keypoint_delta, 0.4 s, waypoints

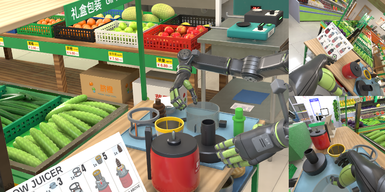R 133 773 1684, 39 72 -58, -83 0 -56, 41, tips 15 19 124, 21 75 126, 4 75 125, -12 76 122, -27 77 109. L 202 558 993, -8 45 89, 91 -32 24, 96, tips 15 12 123, 21 -106 124, 4 -106 125, -13 -107 122, -28 -104 102. Base. Camera 905, -2 40 92, 100 6 0

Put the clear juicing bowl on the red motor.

R500541500487501492511501508t500507500i500489500m500490500r500490500l500490500 L500500500500500500500500500t500500500i500500500m500500500 B500500500
